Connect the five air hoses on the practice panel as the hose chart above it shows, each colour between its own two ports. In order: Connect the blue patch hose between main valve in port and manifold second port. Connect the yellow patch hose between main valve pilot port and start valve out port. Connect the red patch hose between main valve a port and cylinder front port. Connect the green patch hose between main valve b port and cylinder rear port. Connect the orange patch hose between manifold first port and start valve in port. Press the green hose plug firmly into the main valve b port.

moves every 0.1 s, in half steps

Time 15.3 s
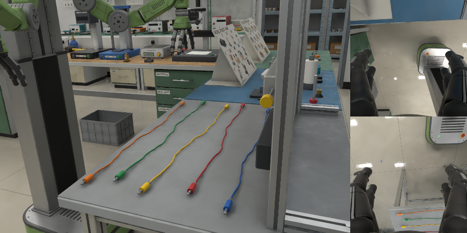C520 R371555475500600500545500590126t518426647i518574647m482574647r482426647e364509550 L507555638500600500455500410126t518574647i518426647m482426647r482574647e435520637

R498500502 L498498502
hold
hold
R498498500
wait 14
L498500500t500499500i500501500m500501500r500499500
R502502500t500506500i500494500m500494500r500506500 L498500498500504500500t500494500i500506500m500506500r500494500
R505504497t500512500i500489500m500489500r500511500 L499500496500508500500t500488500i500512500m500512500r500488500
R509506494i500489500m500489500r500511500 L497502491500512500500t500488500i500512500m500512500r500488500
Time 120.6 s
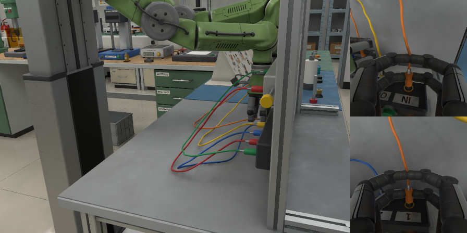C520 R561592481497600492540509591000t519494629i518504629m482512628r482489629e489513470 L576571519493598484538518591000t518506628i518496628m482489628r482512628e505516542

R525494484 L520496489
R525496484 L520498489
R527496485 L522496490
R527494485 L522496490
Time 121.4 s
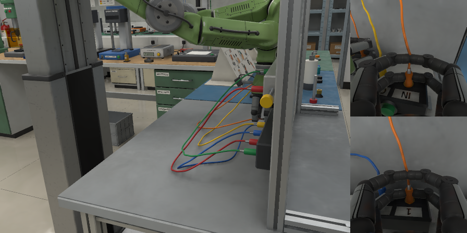C520 R563592480497600492539509591000t519494629i518504629m482512629r482489629e493509470 L578570518493598484538518591000t518506628i518496628m482489628r482512629e509515541

R500498498m500473481 L498498498
R496498501 L496498499
R493500503 L494500499
hold
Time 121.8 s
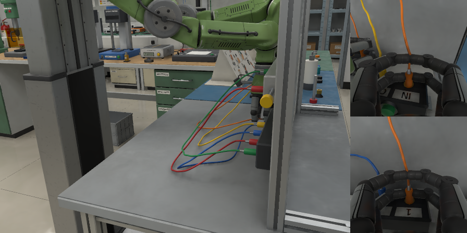C520 R563592480498600492540509591000t519494629i518504629m482512628r482489629e490512470 L578571518493598484538517591000t518506628i518496628m482490628r482512628e507516542

Rr500527480 L496498499
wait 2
Lm500526482
L494498499
L492498501
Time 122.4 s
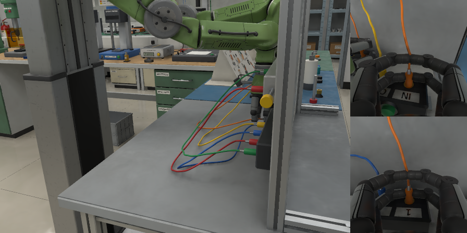C520 R563592480497600492540509591000t519494629i518504629m482512628r482489629e490512470 L578571518493598484538517591000t518506628i518496628m482490628r482512628e506516542

hold
hold
R496498499m500474482r500527481 Lt500484488i500525480m500525482r500474482
Rt500510492i500483487m500480488r500520487 L494498501t500490492i500517487m500519488r500480488
R498498500t500497499i500500497m500495497r500505497 Lt500502499i500500497m500504497r500494497
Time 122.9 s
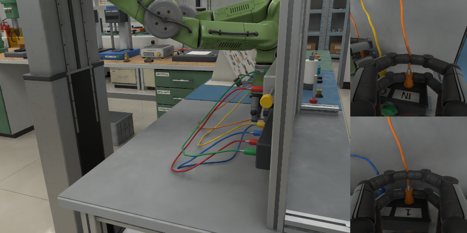C520 R563592480497600492540509591000t519494629i518504629m482512629r482489629e490512470 L578571518493598484538517591000t518506628i518496628m482490628r482512629e506516542

Rt500488503i500513502m500506502r500494501 Lt500512503i500487502m500493502r500505502
Rt500487503i500517502m500508502r500492501 Lt500513503i500484502m500491502r500507501
Rt500488502i500517502m500509502r500492501 Lt501512502i500484502m500491502r500507501
Rt500495500i500508501m500505501r500495501 Lt501505500i500492501m500495501
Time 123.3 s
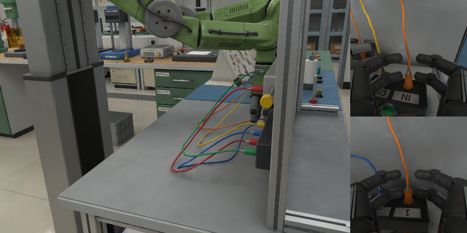C520 R563592480497600492540509591021t519481631i518518630m482518630r482482630e490512470 L577571518493598484538518591021t518519631i518483630m482482630r482518630e506516542

R496496497t500500499i500502501m500501501r500498501 Lt501500500i500498501m500499501r500501501
R487486502i500498500m500499500 L496494499t500498500m500501500
R477474506r500499501 L491490503i500502500r500499500
R465460514502500498500 L487484506
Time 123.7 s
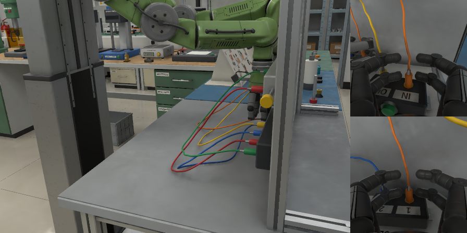C520 R560589481498600492540508591022t519481630i518519631m482519631r482480631e488514470 L577570518493598484538517591022t519519631i518481631m482481631r482519631e505516542

R458448517r500501500 L482482509
R454434516 L478478510502500498500
R457422513 L475480512
R464408506 L471482513504502499500
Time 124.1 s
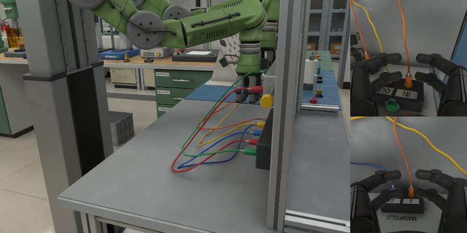C520 R553577484499600493540507591022t519481630i518519630m482519631r482481631e479518469 L574566520494599485538516591022t519519631i518481631m482481631r482519631e502516543

R471400501 L465488514504500499500
R476394498 L457496514506500499500
R475396493 L452504516506500499500
R462410477502500502500 L454506516507500497500
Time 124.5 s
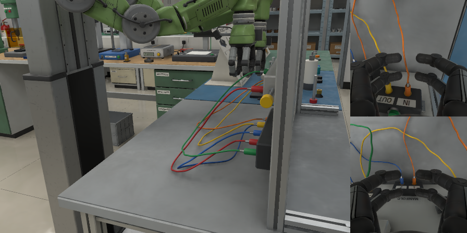C520 R547554483499600493540507592022t519481630i518519630m482519631r482481631e476514469 L565565524495599489538512592022t519519631i518481631m482481631r482519631e494517545

R445432457502498502500 L457506513507500497500
R430464438502498502500 L459506511507500497500
R424492427504500501500 L464506510506500499500
R419512422504500501500 L468504510506500499500
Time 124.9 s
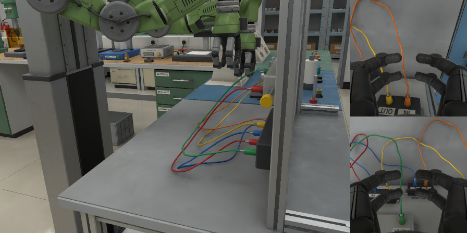C520 R533548471500600496539504592022t519481630i518519630m482519631r482481631e464512463 L557567527497600493538508592022t519519631i518481631m482481631r482519631e485519546

R419522428 L468504508506500499500
R422540447502498502500 L470504511
R426554468 L470504511504500499500
R436558484502500500500 L470504511504500499500
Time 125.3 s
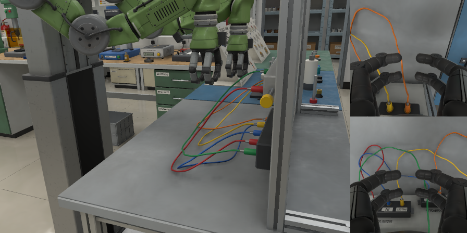C520 R519555462500600498538502592022t519481630i518519630m482519631r482481631e447519459 L552567529498600496539504592022t519519631i518481631m482481631r482519631e479520547

R445552492502500500500 L470506511504500499500
R450548493502500500500 L472506511504500499500
R454544494502500500500 L474504509504500499500
R460538495 L481502507504500499500
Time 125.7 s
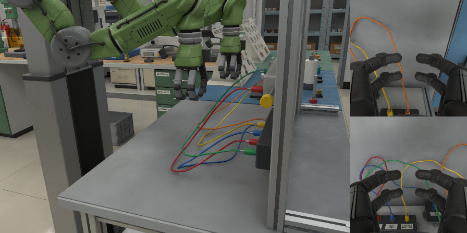C520 R508566461500600500538500592022t519481630i518519630m482519631r482481631e436526458 L546569532500600499539501592022t519519631i518481631m482481631r482519631e473520548

R468530496502500500500 L485502505
R482516499 L491500503
hold
hold
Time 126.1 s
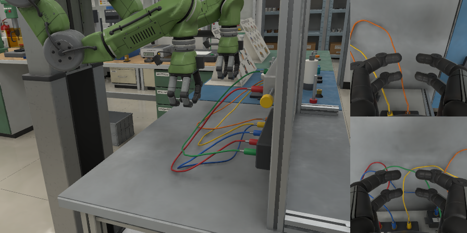C520 R505569461500600501538499592022t519481630i518519630m482519631r482481631e431528457 L545569532500600500539500592022t519519631i518481631m482481631r482519631e471520549

hold
hold
hold
L500500500
hold
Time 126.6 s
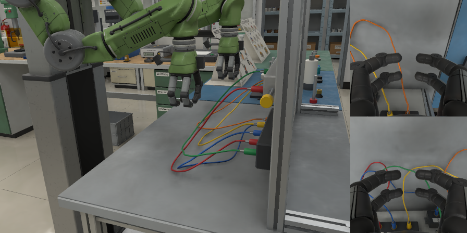C520 R505569461500600500538500592022t519481630i518519630m482519631r482481631e431528457 L545569532500600500539500592022t519519631i518481631m482481631r482519631e471520549

hold
hold
R508500487
R521500471502500498500
R536498450505500497500
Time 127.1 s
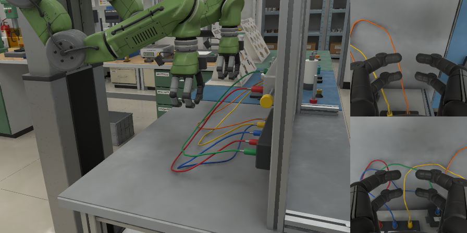C520 R507569459500600501538499592022t519481630i518519630m482519631r482481631e433528458 L545569532500600500539500592022t519519631i518481631m482481631r482519631e471520549

R543496431507498497500
R537488409509500496500
R523480396511500496500
R502472391511500494500 L498498500
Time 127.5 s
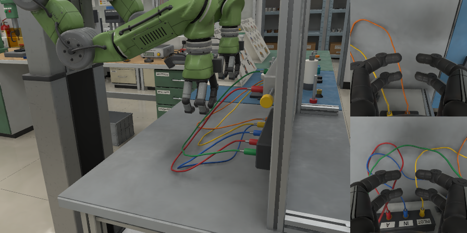C520 R515567441503600508538492592022t519481630i518519630m482519631r482481631e442526455 L545569532500600500539500592022t519519631i518481631m482481631r482519631e471520549

R485472392511500494500
R474490396511500494500
R475514402511500494500
R497538418509500496500
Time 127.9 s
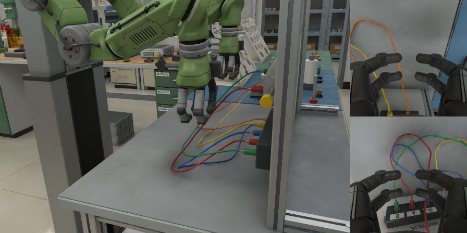C520 R512565422506598516537482591022t519481630i518519630m482519631r482481631e445524450 L545569532500600500539500592022t519519631i518481631m482481631r482519631e471520549

R526546434509500496500
R551538452507500497500
R561522466505500497500
R555510479
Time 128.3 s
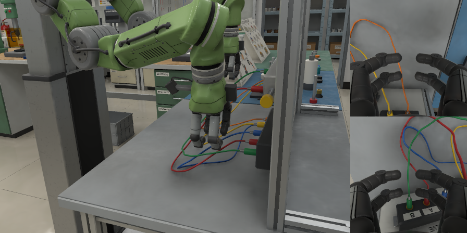C520 R520573409509597524536475590022t519481630i518519630m482519631r482481631e454525441 L546569532500600500539500592022t519519631i518481631m482481631r482519631e472520549

R541504487501502496500
R523502496
R508500499
hold
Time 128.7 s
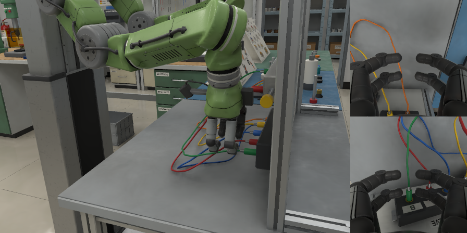C520 R526574407510596524537474589022t519481630i518519630m482519631r482481631e458524438 L545569532500600500539500592022t519519631i518481631m482481631r482519631e471520549

R498498502
hold
hold
hold
R497498504
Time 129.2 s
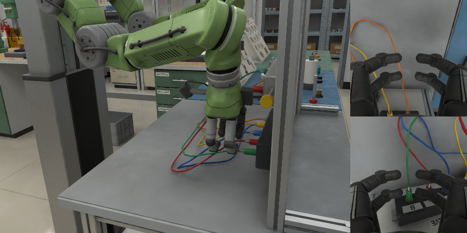C520 R526574407510597524537474589022t519481630i518519630m482519631r482481631e458524438 L545569532500600500539500592022t519519631i518481631m482481631r482519631e471520549

hold
hold
hold
R511504498
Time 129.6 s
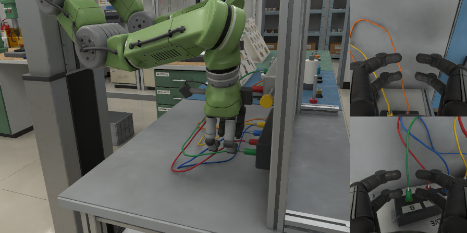C520 R525574407510597524537474589022t519481630i518519630m482519631r482481631e458524438 L545569532500600500539500592022t519519631i518481631m482481631r482519631e471520549

R523512494500500502500
R527518495
R523522496
R512522500
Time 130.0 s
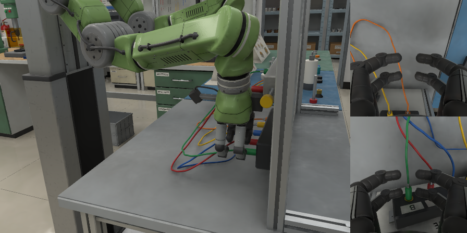C520 R530577406509597524537474589022t519481630i518519630m482519631r482481631e462523436 L545569532500600500539500592022t519519631i518481631m482481631r482519631e471520549

R505520505
R499512506
hold
hold
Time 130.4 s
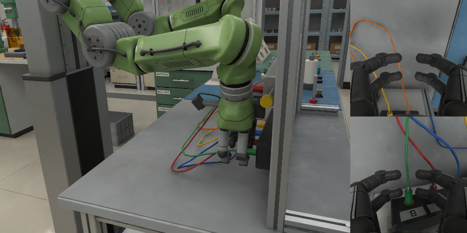C520 R531580406509597524537474589022t519481630i518519630m482519631r482481631e462524436 L545569532500600500539500592022t519519631i518481631m482481631r482519631e471520549

hold
Rt500502500i500497500m500497500r500503500
Rt500504500i500495500m500495500r500505500
Rt500504500m500495500r500505500
Rt500504500i500495500m500495500r500505500
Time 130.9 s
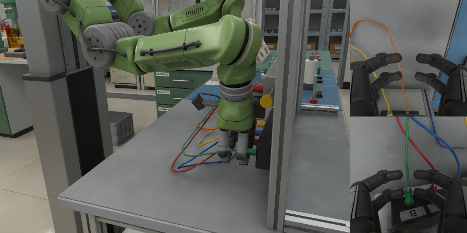C520 R531581406510597524537474589016t519484630i518516631m482516631r482484631e462524436 L545569532500600500539500592022t519519631i518481631m482481631r482519631e471520549

Rt500503500i500495500m500495500r500505500
Rt500503500i500495500m500495500r500500499
Rt500503500i500495500m500500499r500500499
Rt500504500i500495500m500501499
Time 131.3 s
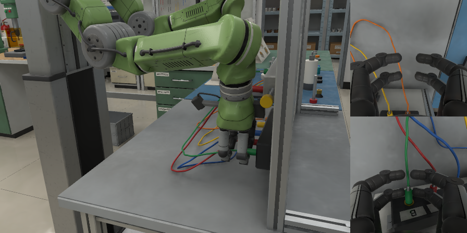C520 R531580406510597524537474589006t519488630i518510631m482513631r482486631e462524436 L545569532500600500539500592022t519519631i518481631m482481631r482519631e471520549

Rt500504500i500495500m500501499
Rt500504500i500495500
Rt500504500i500495500
Rt500505500i500494499
Rt500500499i500498499
Rt500508494i500486491m500488494r500513494
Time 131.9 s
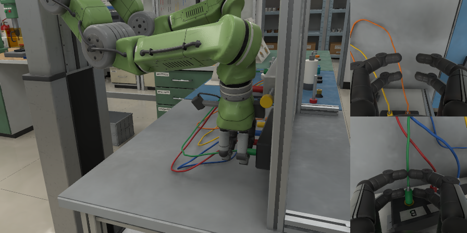C520 R531580406510597524537474589000t519491632i518507633m482514631r482486631e462524436 L545569532500600500539500592022t519519631i518481631m482481631r482519631e471520549

Rt500515487i500476480m500477485r500523485
Rt500521483i500470473m500471478r500529477
Rm500473479r500528478
Rt500518486i500474477
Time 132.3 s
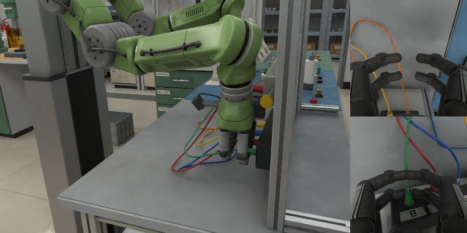C520 R531581406509597524537474589000t519494629i518503629m482511629r482488629e462524436 L545569532500600500539500592022t519519631i518481631m482481631r482519631e471520549

Rt500517487r500527480
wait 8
R500496500
hold
R502496498
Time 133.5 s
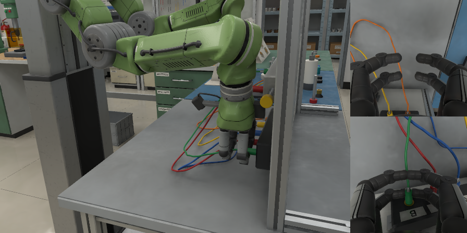C520 R531581406509597524537474589000t519494629i518503629m482511629r482488629e463523436 L545569532500600500539500592022t519519631i518481631m482481631r482519631e471520549

R505496497
R509496496
R511496494
R511496494
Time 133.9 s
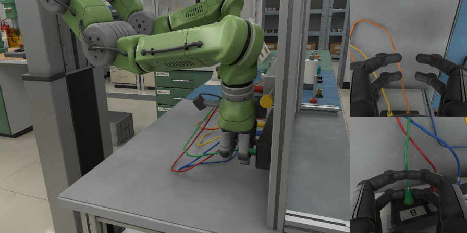C520 R532581406509597524537474589000t519494629i518503629m482511629r482488629e463523435 L545569532500600500539500592022t519519631i518481631m482481631r482519631e471520549

R509492496
R509490496
R507488495
R503492496
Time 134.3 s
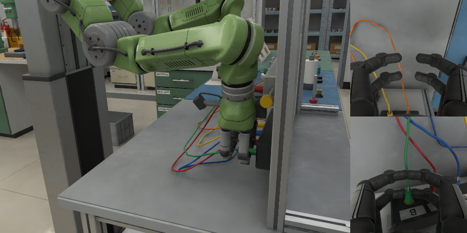C520 R532580406509597524537474589000t519494629i518503629m482511629r482488630e463523436 L545569532500600500539500592022t519519631i518481631m482481631r482519631e472520549

R498496500
hold
R500498500
hold
